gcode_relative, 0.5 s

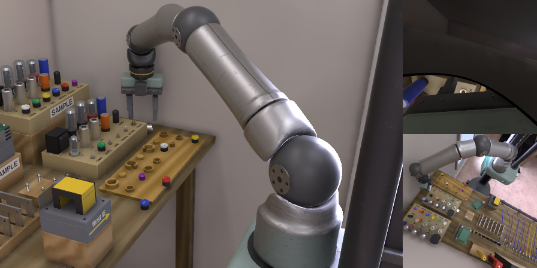R 570 -453 51, 0 0 -100, -94 -35 0, 57. Camera -54 745 660, 31 -84 -44, -93 -36 3

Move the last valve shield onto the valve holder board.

G91 G1 X-0.1 Y-0.4 Z-17.8
